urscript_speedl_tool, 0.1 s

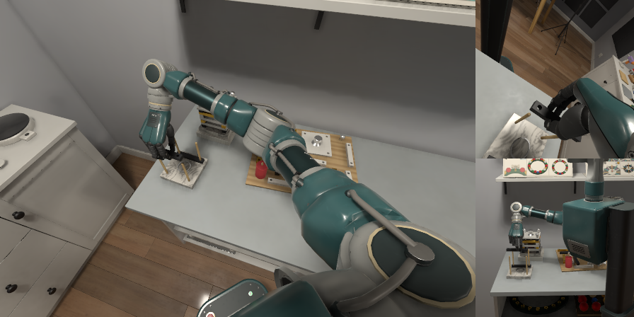R -213 485 378, 3 100 0, -32 1 -95, 13, tips 16 32 125, 22 60 126, 4 59 126, -10 40 66, -21 39 60. Base. Head -26 54. Camera 672, 0 81 59, 100 0 0

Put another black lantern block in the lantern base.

speedl(in_tool([0.003, -0.009, 0.080, -0.10, -0.06, -0.18]), a=5)
rq_move(255)
set_thumb([0.000, 0.000, 0.000])
set_index([0.000, 0.000, 0.000])
set_middle([0.000, 0.000, 0.000])
set_ring([0.000, 0.000, 0.000])
set_little([0.000, 0.000, 0.000])
set_base([0.000, 0.000, 0.00])
set_head([0.00, 0.00])
